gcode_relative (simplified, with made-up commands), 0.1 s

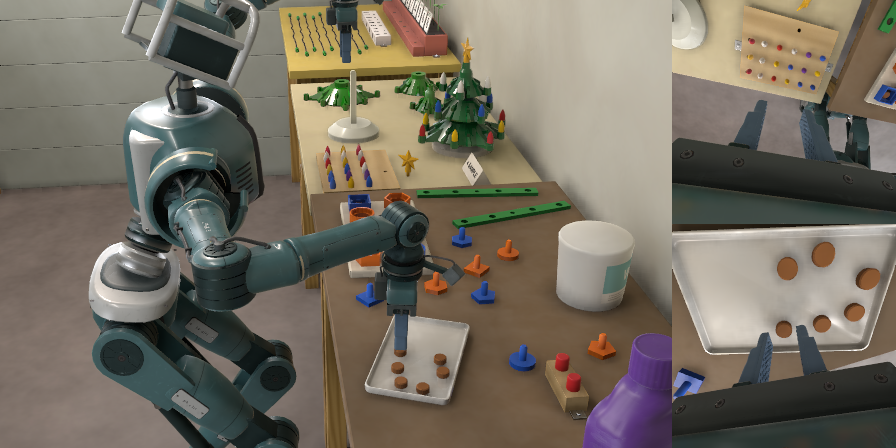R 385 -422 41, -1 0 -100, -17 -98 0, 30. L 379 443 283, -1 0 -100, 0 -100 0, 40. Base. Camera 181 -1631 862, 7 89 -45, 100 -9 -1

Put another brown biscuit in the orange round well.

T1 G91 G1 X0.2 Y0.2 Z-5.4
